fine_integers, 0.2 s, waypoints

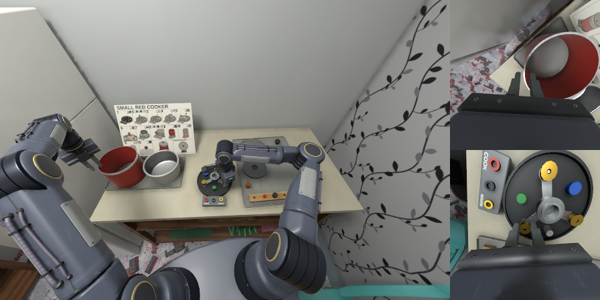R 427 -115 852, 0 0 -100, 98 19 0, 24. L 578 438 965, -1 0 -100, 55 -83 0, 18. Base. Head -14 47. Camera 51 -19 1504, 66 -17 -74, -25 -97 0
42675,-11531,85247,19942,24272,2,2374,57812,43773,96512,-30058,-9090,124,1841,0,0,0,-2506,8251

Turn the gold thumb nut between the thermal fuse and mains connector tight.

42646,-11582,85283,21887,22540,-14,1788,57822,43784,96542,-30058,-9089,117,1841,2,12,1,-2510,8252
